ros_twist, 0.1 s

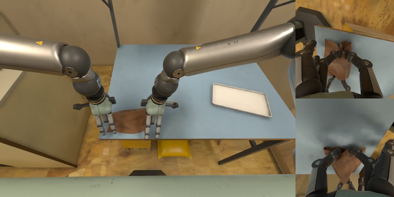R 409 -5 22, -3 25 -97, -99 -11 0, 18, tips 0 -18 145, 23 101 131, 0 17 146, -23 102 130. L 407 167 52, 8 -3 -100, 99 13 7, 0, tips 0 7 145, 23 -78 145, 0 -10 146, -23 -78 145. Base. Camera 127 0 577, 57 -1 -82, -1 -100 0

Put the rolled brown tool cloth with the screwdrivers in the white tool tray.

right_twist: {linear: {x: -0.004, y: 0.008, z: -0.004}, angular: {x: -0.35, y: -0.06, z: 0.00}}
right_gripper: {position: 0.018}
right_thumb: {thumb_x: 0.000, thumb_y: 0.000, thumb_z: 0.000}
right_index: {index_x: 0.000, index_y: 0.000, index_z: 0.000}
right_middle: {middle_x: 0.000, middle_y: 0.000, middle_z: 0.000}
right_ring: {ring_x: 0.000, ring_y: 0.000, ring_z: 0.000}
left_twist: {linear: {x: 0.000, y: 0.000, z: 0.000}, angular: {x: 0.00, y: 0.00, z: 0.00}}
left_gripper: {position: 0.000}
left_thumb: {thumb_x: 0.000, thumb_y: 0.000, thumb_z: 0.000}
left_index: {index_x: 0.000, index_y: 0.000, index_z: 0.000}
left_middle: {middle_x: 0.000, middle_y: 0.000, middle_z: 0.000}
left_ring: {ring_x: 0.000, ring_y: 0.000, ring_z: 0.000}
cmd_vel: {linear: {x: 0.000, y: 0.000}, angular: {z: 0.00}}
